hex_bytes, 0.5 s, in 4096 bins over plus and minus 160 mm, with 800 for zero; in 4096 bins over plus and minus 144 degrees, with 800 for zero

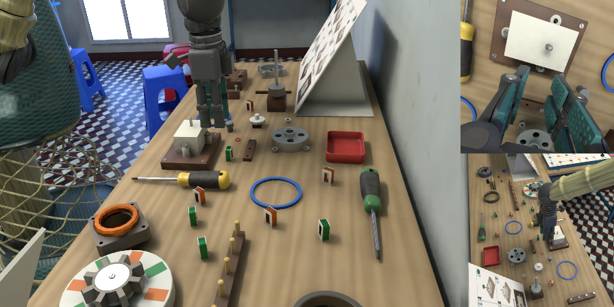R -60 335 733, 0 100 0, 20 0 98, 32. Camera 423, -4 51 86, 100 8 0

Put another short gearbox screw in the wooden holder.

80D7EB86C800800800D8F
